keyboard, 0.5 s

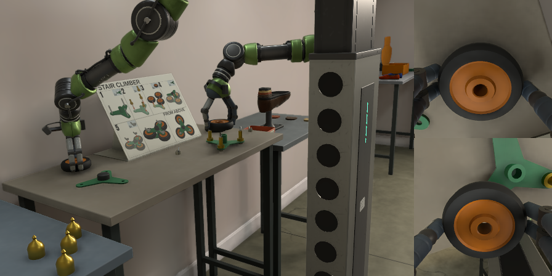R 31 294 1406, -1 100 -1, 81 1 59, 86, tips 0 -51 146, 12 51 147, -12 52 147. L -435 374 1262, 0 100 -1, -35 1 94, 86, tips 0 50 145, 12 -53 147, -12 -54 147. Base. Camera 398, -1 24 97, 100 4 0

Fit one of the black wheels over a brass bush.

R> f3 s1 x15 L> x15
